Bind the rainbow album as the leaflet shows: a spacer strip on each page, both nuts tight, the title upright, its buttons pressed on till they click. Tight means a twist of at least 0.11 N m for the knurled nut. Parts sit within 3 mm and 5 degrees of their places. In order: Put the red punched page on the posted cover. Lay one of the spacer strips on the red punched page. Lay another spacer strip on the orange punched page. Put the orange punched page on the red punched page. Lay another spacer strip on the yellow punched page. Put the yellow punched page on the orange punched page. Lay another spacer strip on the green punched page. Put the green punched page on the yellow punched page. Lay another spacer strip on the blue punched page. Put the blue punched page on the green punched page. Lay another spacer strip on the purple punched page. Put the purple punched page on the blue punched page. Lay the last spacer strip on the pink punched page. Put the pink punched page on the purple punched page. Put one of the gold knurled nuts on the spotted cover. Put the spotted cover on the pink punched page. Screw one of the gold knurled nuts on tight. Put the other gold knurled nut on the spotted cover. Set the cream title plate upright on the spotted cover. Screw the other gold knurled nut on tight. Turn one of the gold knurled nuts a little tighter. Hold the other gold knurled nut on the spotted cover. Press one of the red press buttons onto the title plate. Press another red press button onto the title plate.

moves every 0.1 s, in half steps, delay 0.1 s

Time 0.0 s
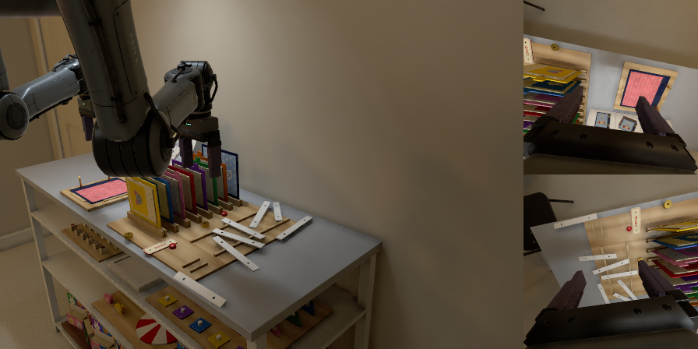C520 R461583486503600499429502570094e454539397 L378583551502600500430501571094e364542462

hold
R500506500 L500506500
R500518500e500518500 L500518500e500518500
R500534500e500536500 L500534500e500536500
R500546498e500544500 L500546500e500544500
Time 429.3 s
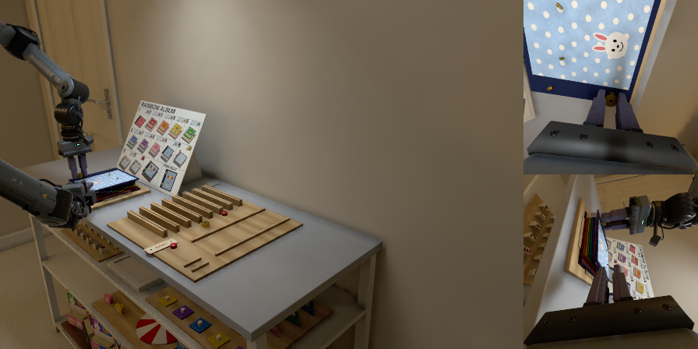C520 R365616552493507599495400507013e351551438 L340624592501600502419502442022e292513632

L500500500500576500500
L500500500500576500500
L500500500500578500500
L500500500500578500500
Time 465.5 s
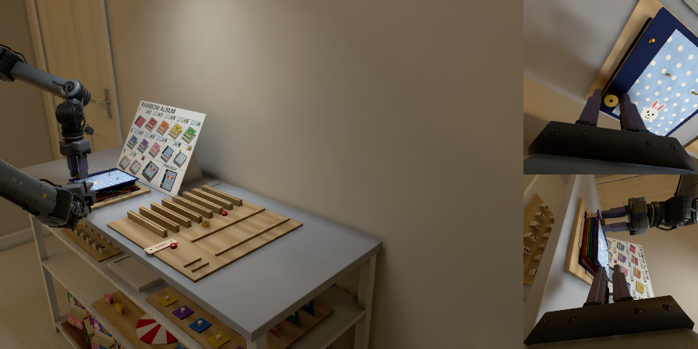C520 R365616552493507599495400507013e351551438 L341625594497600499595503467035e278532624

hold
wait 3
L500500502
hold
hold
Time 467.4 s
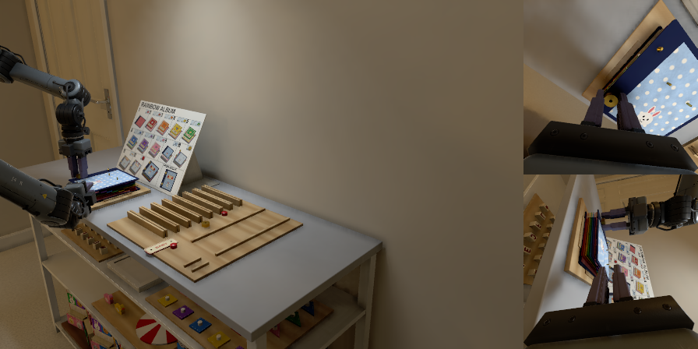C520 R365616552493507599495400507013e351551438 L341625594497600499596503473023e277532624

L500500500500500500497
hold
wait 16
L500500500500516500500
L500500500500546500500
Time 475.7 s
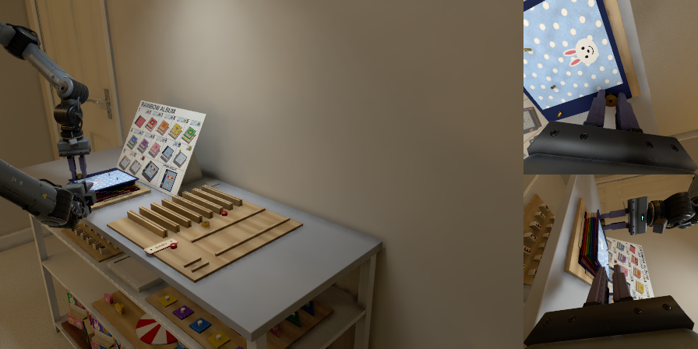C520 R365616552493507599495400507013e351551438 L340625592502600502402502479022e292513632

L500500500500530500500
L500500500500530500500
L500500500500530500500
L500500500502530500500
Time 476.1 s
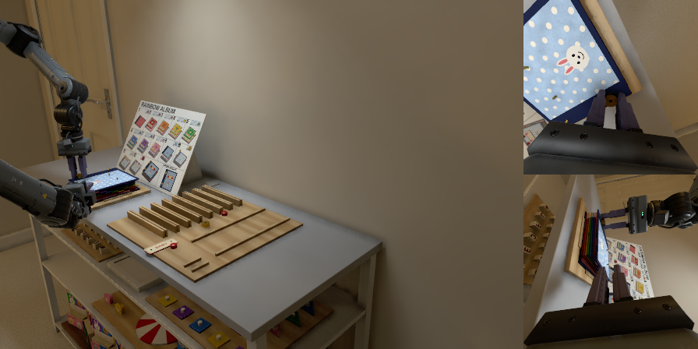C520 R365616552493507599495400507013e351551438 L340625593502600501400502502022e294511633

L500500500502530500500
L500500500500528500500
L500500500500522500500
L500500500500512500500
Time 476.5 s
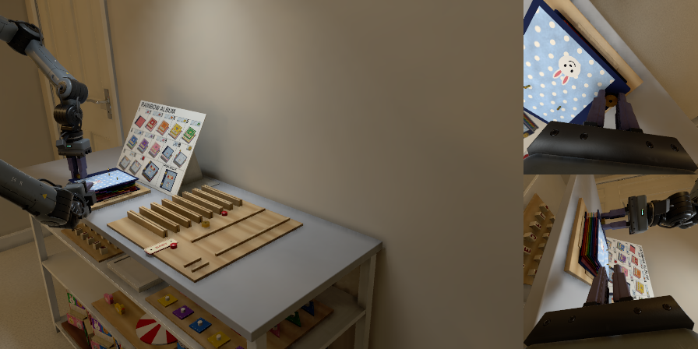C520 R365616552493507599495400507013e351551438 L339625593503600501403502524022e295509633

hold
hold
L500500500500500500515
L500500500500500500513
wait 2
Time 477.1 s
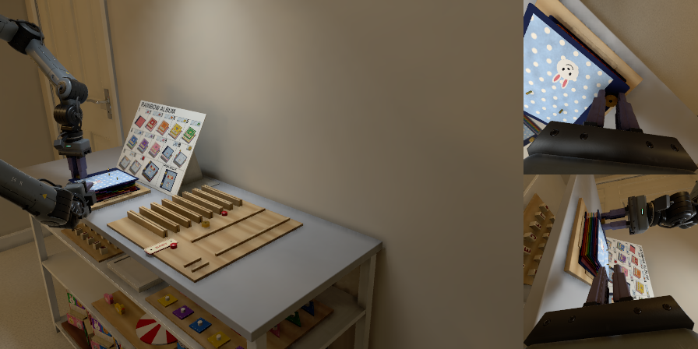C520 R365616552493507599495400507013e351551438 L339625593503600501404502527022e295509633

hold
hold
hold
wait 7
L500500500500488500500
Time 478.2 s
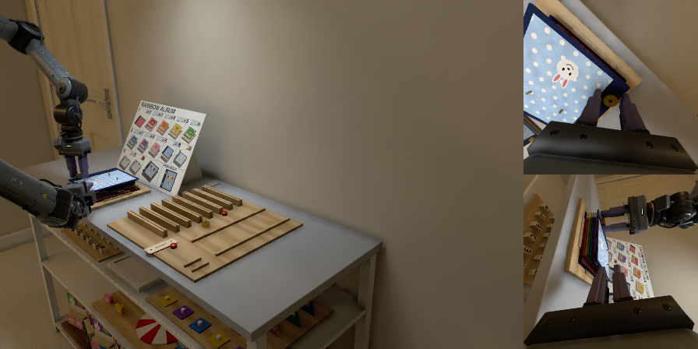C520 R365616552493507599495400507013e351551438 L339625593503600501404502527035e295509633

L500500500500464500500
L500500500500446500500
L500500500500440500500
L500500500500440500500
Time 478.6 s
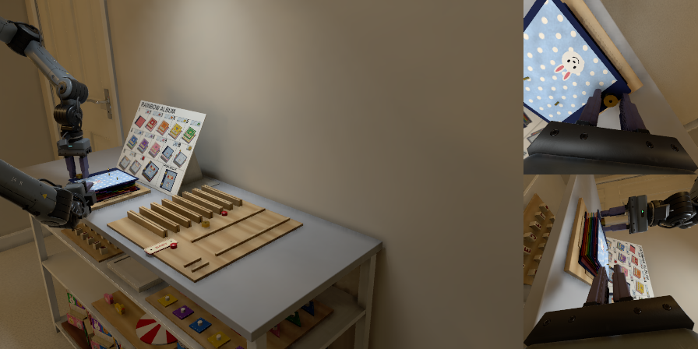C520 R365616552493507599495400507013e351551438 L340625593502600502400502497035e293512633

L500500500500440500500
L500500502500440498500
L500500500500442498500
L500500500500442500500
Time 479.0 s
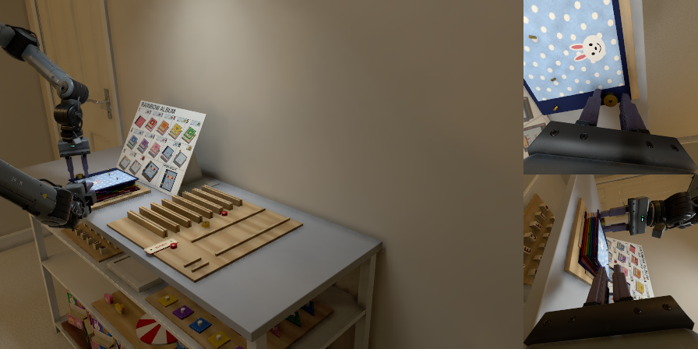C520 R365616552493507599494400507013e351551438 L340625592502600502412503452035e289516632

L502500500500440500500
L500500500498440500500
L500500500500442500500
L500502500500442500500
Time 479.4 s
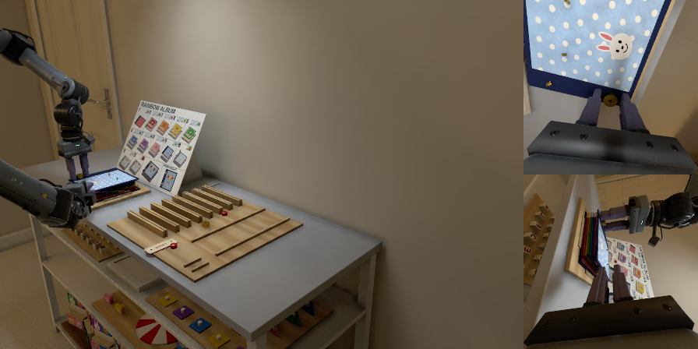C520 R365616552493507599495400507013e351551438 L340625592501600502443502418035e286520631

L500500500500440500500
L498500500500440500500
L500500500500440498500
L500500500500440500500
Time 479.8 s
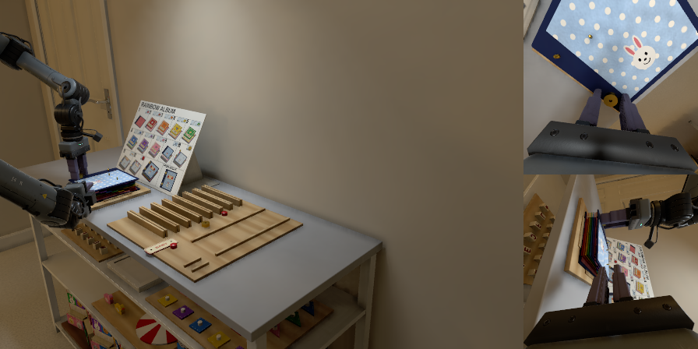C520 R365616552493507599495400507013e351551438 L341625592500600502486502401035e283523629

L500500500500442500500
L502500500500442500500
L500500500500440500500
L500500500500440500500
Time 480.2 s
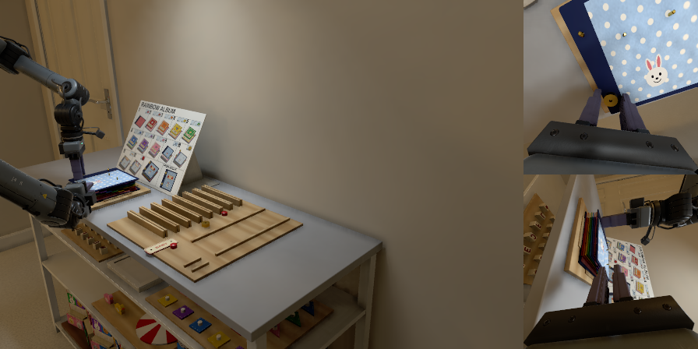C520 R365616552493507599495400507013e351551438 L341625593499600502531502405035e281527628

L500502500500440500500
L500500500500440498500
L500500498500442498500
L500500500500442500500
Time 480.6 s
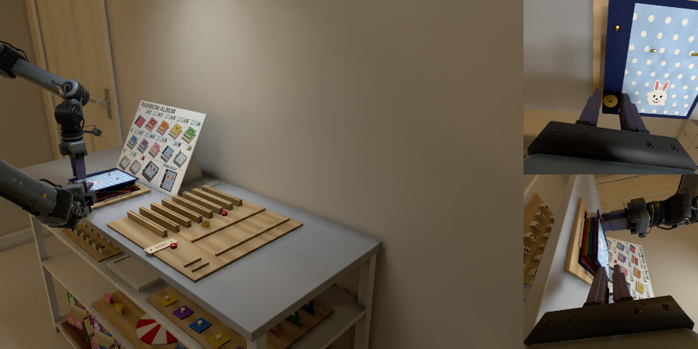C520 R365616552493507599494400507013e351551438 L341625593499600501571501430035e278530626

L500500498498440500500
L502500498500440500500
L500500500500452500500
L500500500500478500500
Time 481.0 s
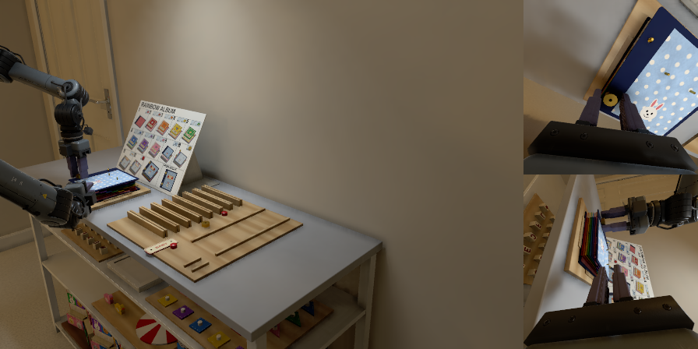C520 R365616552493507599495400507013e351551438 L342625593499600500595501468035e276533623

hold
L502500502500500500500
hold
hold
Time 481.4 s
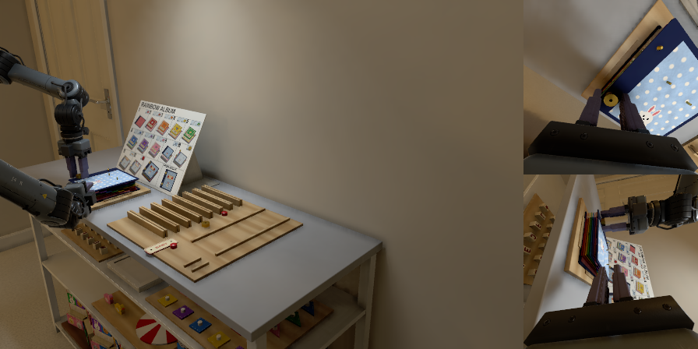C520 R365616552493507599495400507013e351551438 L341625594499600500596501473035e276533623

hold
hold
L500500500500500500496
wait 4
L500500500500500500496
